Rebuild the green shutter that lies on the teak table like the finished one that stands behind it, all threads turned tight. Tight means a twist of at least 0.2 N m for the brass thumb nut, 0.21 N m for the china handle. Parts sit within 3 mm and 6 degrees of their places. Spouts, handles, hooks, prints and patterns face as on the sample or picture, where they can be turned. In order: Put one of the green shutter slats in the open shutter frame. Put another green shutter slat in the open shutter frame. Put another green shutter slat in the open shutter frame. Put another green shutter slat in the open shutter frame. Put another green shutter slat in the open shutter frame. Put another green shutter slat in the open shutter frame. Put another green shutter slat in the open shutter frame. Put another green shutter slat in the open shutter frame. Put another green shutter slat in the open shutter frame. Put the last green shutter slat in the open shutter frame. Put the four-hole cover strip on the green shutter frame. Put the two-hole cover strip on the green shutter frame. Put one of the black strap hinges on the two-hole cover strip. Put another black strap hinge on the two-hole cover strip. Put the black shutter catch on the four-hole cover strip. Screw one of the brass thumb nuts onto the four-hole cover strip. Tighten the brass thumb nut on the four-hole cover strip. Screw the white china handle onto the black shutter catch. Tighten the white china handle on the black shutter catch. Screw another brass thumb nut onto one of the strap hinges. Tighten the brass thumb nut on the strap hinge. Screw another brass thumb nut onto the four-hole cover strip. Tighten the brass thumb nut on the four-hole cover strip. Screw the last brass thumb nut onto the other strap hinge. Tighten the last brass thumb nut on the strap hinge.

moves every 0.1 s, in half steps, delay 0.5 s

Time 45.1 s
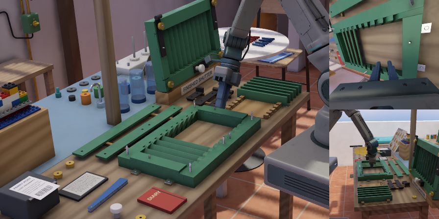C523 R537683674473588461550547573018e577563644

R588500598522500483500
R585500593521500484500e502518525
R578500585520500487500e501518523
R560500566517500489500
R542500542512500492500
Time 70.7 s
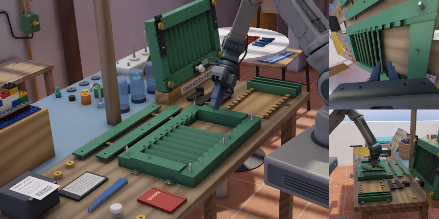C523 R532682674465578448543563565018e574570651

R597504604527500482500
R597502604527500482500
R595500605525500483500
R594500603524500482500e509524528
R592500600524500482500e507526529
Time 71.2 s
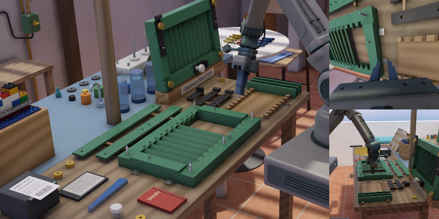C523 R557683700478591466551541576018e578570654

R587500591523500485500e511526528
R569500572518500488500
R547500550513500491500
R521498525
hold
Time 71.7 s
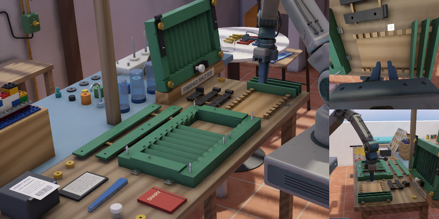C523 R582683728492599487555515582018e583575661

hold
R497500499
hold
hold
R493516504
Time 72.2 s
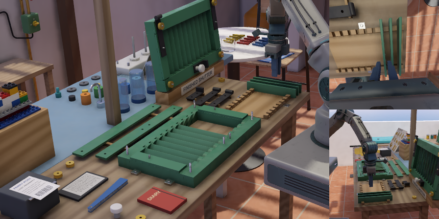C523 R595683742500600499556501583018e586579666

R487534509
R482552512
R482556512
R487548509503500501500
R492536505
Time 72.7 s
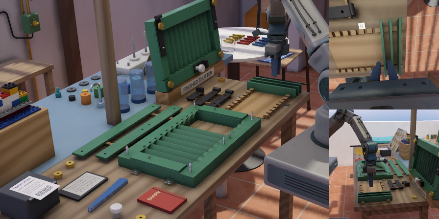C523 R594683742500600499556501583018e585579666

R498520501
R500508500500500500500
R500500500
R499498498500500500482
hold
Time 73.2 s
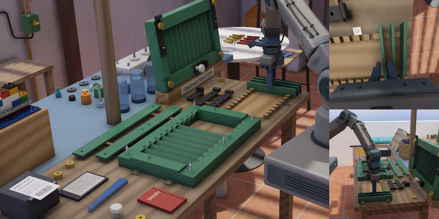C523 R590695744500600500556500583018e584587671

R500500500
hold
hold
hold
R500478500
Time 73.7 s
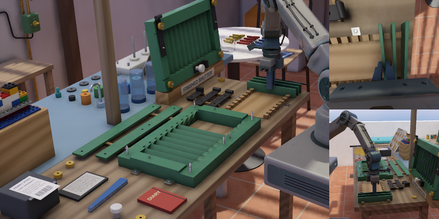C523 R590697744500600500556500583007e583588672

R499454498
R490422488495500503500
R477410472488500508500e502458470
R450428442475500517500
R424460414463500524500
R410486399457500529500
R406496394453500531500
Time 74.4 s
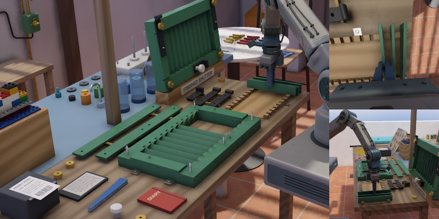C523 R590693744500600500556500583007e584586670

R406498394454500532500
R407498396456500531500e496506505
R407498396461500528500e487504499
R407500396467500522500
R411504401478500514500
